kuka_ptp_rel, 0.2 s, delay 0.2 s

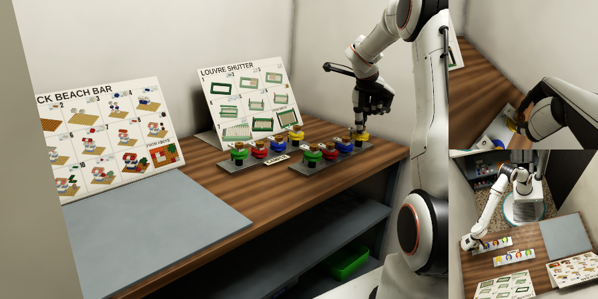R joints 34 30 84 -46 45 46, 632 -452 915, 1 -1 -100, 36 -93 2, 9, tips 16 44 177, 27 86 179, 9 63 98, -14 60 88, -31 57 80. Torso joints 427. Base. Camera -155 471 1330, 81 -41 -41, -45 -89 -1

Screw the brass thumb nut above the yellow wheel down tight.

GRIP(14.3)
SET_thumb({thumb_x -1.4, thumb_y -9.6, thumb_z 1.5})
SET_index({index_x -0.5, index_y 9.7, index_z 1.7})
